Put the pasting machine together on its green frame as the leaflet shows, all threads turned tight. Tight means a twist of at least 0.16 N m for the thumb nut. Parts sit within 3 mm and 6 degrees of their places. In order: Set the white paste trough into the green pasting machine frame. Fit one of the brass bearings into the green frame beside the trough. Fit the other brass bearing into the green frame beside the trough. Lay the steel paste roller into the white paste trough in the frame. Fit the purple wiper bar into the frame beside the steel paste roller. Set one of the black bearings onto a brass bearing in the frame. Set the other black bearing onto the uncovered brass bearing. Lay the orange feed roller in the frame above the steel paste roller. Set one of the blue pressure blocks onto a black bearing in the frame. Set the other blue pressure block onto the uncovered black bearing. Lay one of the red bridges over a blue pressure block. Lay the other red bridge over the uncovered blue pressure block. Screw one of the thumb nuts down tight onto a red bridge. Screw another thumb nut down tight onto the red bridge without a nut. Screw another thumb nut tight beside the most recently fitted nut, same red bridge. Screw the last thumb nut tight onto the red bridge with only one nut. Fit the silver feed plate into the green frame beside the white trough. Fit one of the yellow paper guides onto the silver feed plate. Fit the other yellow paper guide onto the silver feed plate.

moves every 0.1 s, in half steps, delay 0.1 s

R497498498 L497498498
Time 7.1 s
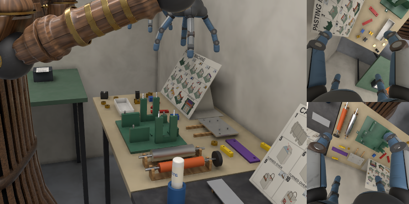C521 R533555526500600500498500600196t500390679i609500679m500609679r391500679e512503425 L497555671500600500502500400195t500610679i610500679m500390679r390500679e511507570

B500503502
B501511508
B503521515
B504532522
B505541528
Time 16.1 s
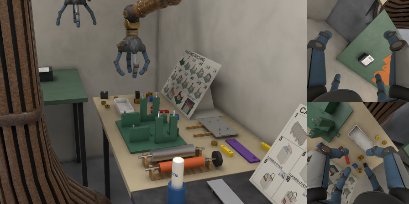C521 R476608617500600500470500596080t500449678i548500678m500549678r451500678e530496537 L383560732500600500531500405195t500610679i610500679m500390679r390500679e476470691

R467594489t500499501e478562517
R468592491e475562514
R471588491e475558511
R479568492e480546507
R489546494e487530503
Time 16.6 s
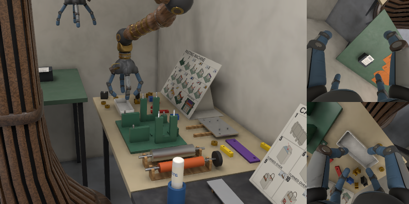C521 R468632616500600499471500596086t500447679i553500678m500553678r447500678e524514542 L383560732500600500531500405195t500610679i610500679m500390679r390500679e476470691

R495522497
hold
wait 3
L496498495
R497496497 L496496495
hold
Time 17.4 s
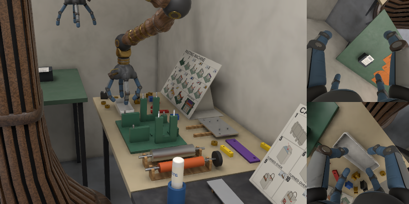C521 R466638615500600500471500596086t500447679i553500678m500553678r447500678e522518542 L383560732500600500531500405195t500610679i610500679m500390679r390500679e476470691

R500498497 L499498496
hold
hold
R499520498502500499500
R497542500t500503500i498500501m500498501r502500501
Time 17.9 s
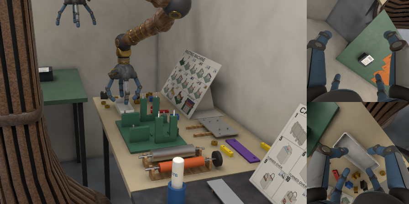C521 R466638615500600500471500596086t500447679i553500678m500553678r447500678e522518542 L383560732500600500531500405195t500610679i610500679m500390679r390500679e476470691

R496544498t500509500i493500501m500493501r507500501 L497498497
R499532498t500512500i488500500m500488500r512500500e490516506
R500518497t500511500i487500500m500487500r513500500
R500504497t500504499i494500498m500494498r506500498
Rt500505497i490500496m500491496r510500496
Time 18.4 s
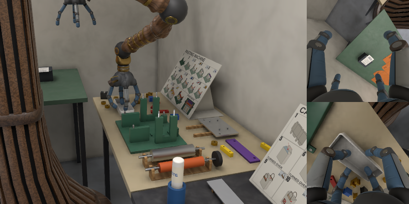C521 R466648615500600500471500596067t500458679i544500679m500544679r456500679e519524543 L383560732500600500531500405195t500610679i610500679m500390679r390500679e476470691

Rt500509496i484500493m500487494r516500493
Rt500509496i483500493m500487495r517500493
Rt500505498m500492497
Ri483500494m500497499
hold
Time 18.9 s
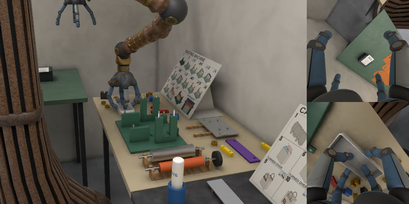C521 R466648615500600500471500596039t500469675i542500678m500528673r458500678e519524543 L383560732500600500531500405195t500610679i610500679m500390679r390500679e476470691

hold
R500496497
R500480497
R500460494
R508438485e524460485
R514422474e531446475
R519410467e536438465
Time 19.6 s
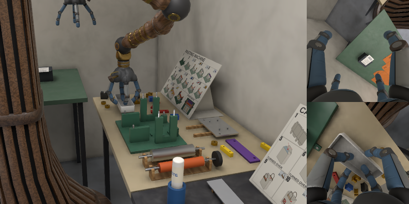C521 R467640614500600501471500596037t500470674i542500678m500526673r458500678e522519541 L383560732500600500531500405195t500610679i610500679m500390679r390500679e476470691

R521406463e535436461
R522410462e532434458
R521418463
R516438473
R513458478
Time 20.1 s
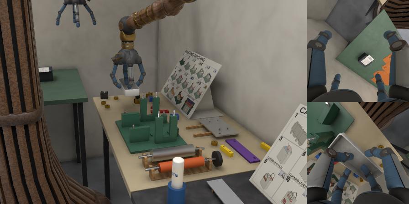C521 R473617606501600501471499596037t500470674i542500678m500526673r458500678e531502529 L383559732500600500531500405195t500610679i610500679m500390679r390500679e475470691

R514464477
R518462469
R519470464500498500500e511466464
R522482462e508472464
R533490447e509472441
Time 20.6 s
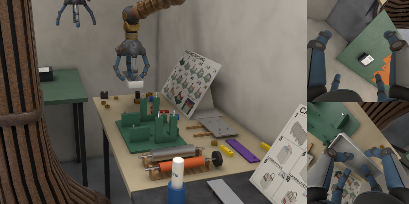C521 R478605597500600501470499596037t500470674i542500678m500526673r458500678e534493520 L383560732500600500531500405195t500610679i610500679m500390679r390500679e475470691

R546492428e508470415
R554496416e505466403
R557498410e498466403
R558498409e494460402
R557500410500498500500e488460407
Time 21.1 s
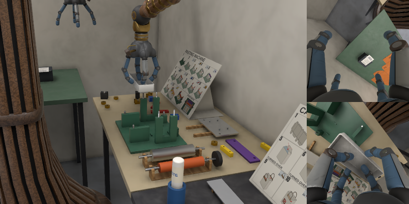C521 R491603578500600501470499595037t500470674i542500678m500526673r458500678e535484497 L383559732500600500531500405195t500610679i610500679m500390679r390500679e475470691

R555500414e484458413
R552502420
R541504435
R528510454
R518528469
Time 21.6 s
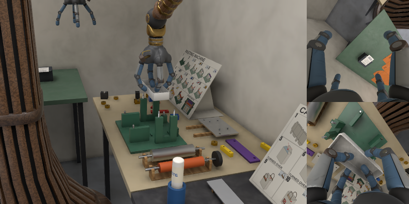C521 R506604556500600501469499595037t500470674i542500678m500526673r458500678e531475473 L383560732500600500531500405195t500610679i610500679m500390679r390500679e475470691

R511550479
R506574489499500498500
R502592496e502572517
R499600498e500578524
R499594498
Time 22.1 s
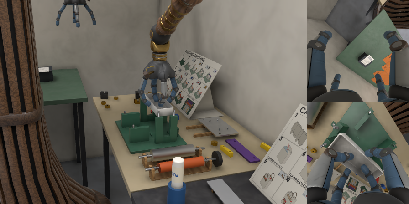C521 R509621551500600501469499595037t500470674i542500678m500526673r458500678e530486471 L383560732500600500531500405195t500610679i610500679m500390679r390500679e475470691

R497572497e486572502
R497548497e478566482
R497522497e484540485
Re495514497
hold
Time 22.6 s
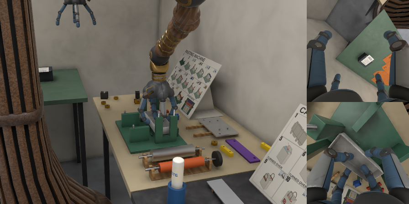C521 R509639551500600500469500595037t500470674i542500678m500526673r458500678e526504470 L383560732500600500531500405195t500610679i610500679m500390679r390500679e475470691

hold
hold
R499500498
hold
hold
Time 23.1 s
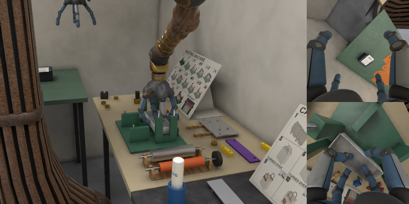C521 R509639551501600500469500595037t500470674i542500678m500526673r458500678e526504470 L383560732500600500531500405195t500610679i610500679m500390679r390500679e475470691

hold
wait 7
R497504500e495514497
R497508500498500501500e489524491
R497508500e489526491
R497508500e491522492
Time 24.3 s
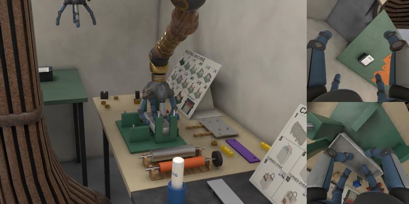C521 R509640551500600500469500595037t500470674i542500678m500526673r458500678e524507469 L383559732500600500531500405195t500610679i610500679m500390679r390500679e475470691

R497508500e494516500
R497508500
R497508500
R497508500
R499508498
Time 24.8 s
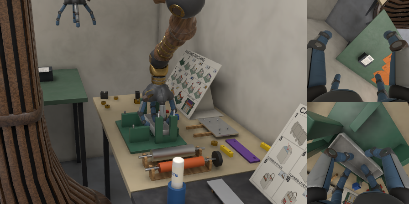C521 R508643551500600500469500595037t500470674i542500678m500526673r458500678e523511468 L383559732500600500531500405195t500610679i610500679m500390679r390500679e475470691

R499508498
R499506498
R499506498
R499504498498500501500
hold
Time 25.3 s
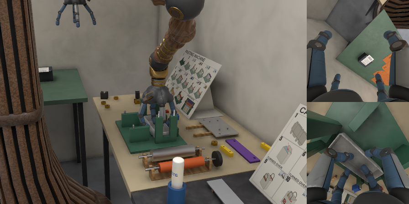C521 R508645552500600500469500595037t500470674i542500678m500526673r458500678e522513469 L383559732500600500531500405195t500610679i610500679m500390679r390500679e475470691

R499498498500500500500
hold
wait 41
Rt500498501i485500495m500503501r514500495
Rt500490503i495500498m500512504r504500498
Rt500481504i506500500m500522506r493500501
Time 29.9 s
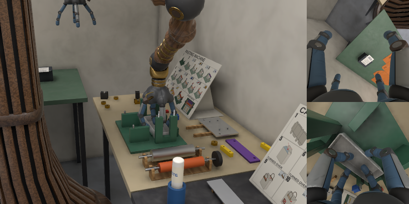C521 R508645552499600499469500595040t500468675i542500678m500528673r458500678e523513469 L383559732500600500531500405195t500610679i610500679m500390679r390500679e475470691

Rt500481503i510500500m500523505r490500501
Ri511500501r489500501
Ri507500501r494500501
Ri502500500r498500500
hold
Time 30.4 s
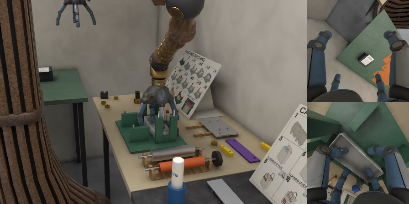C521 R508645552499600499469500595086t500447679i553500679m500553679r447500679e523513469 L383559732500600500531500405195t500610679i610500679m500390679r390500679e475470691

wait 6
R497496497
R497490497
R500472497
R500450497
R497428500
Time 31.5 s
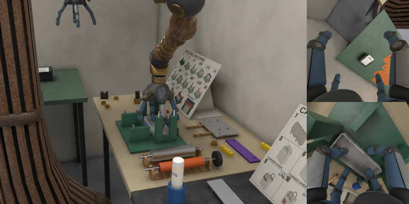C521 R508642551499600499469501595086t500447679i553500679m500553679r447500679e523511468 L383559732500600500531500405195t500610679i610500679m500390679r390500679e475470691

R497408500
R495408504500502500500t500505500i495500500m500494500r505500500e513438491
R495426510t500511500i489500500m500489500r511500500e513452502
R495446518500504500500t500511500i489500500m500488500r512500500e511472512
R491458524500508500500t500504500i497500500m500497500r503500500e510482515
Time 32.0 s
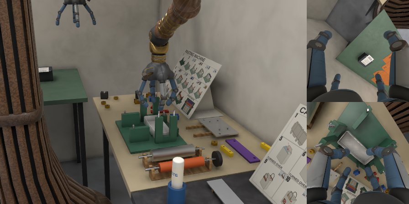C521 R508619553500600500471500596071t500455679i546500679m500546679r454500679e526496465 L383559732500600500531500405195t500610679i610500679m500390679r390500679e475470691

R490466528498508501500t500504499i494500498m500493498r506500498e510494520
R490472528498508501500t500502500i498500500m500497500r502500500e510498523
R490478528500508500500t500504500i496500500m500496500r504500500
R488480529500508500500
R488482535501510502500t500503499i496500499m500495499r504500499
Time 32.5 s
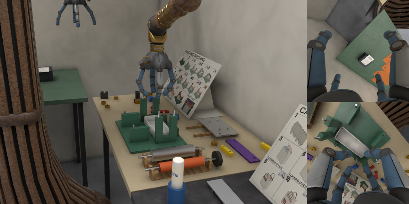C521 R506611561500600499478501598058t500461678i540500678m500539679r461500678e528494470 L383559732500600500531500405195t500610679i610500679m500390679r390500679e475470691

R488482540502512499500t500507497i489500496m500488496r511500496
R485484543502512499500t500500501i500500501m500499500r501500500
R486486542500512500500t500502500i497500499m500497499r504500499
R486492539500512500500t500496501i504500502m500506502r495500502e509510540
R486496536500510500500t500498501r496500502
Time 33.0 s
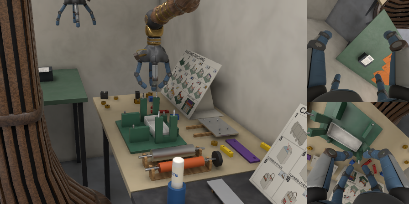C521 R502606573499600499490501599048t500465678i535500677m500533677r467500677e530498479 L383559732500600500531500405195t500610679i610500679m500390679r390500679e475470691

R488500540502510499500
R486504547502514499500
R484508549500514500500
R485508543501512502500
R483516550503514500500e498528549
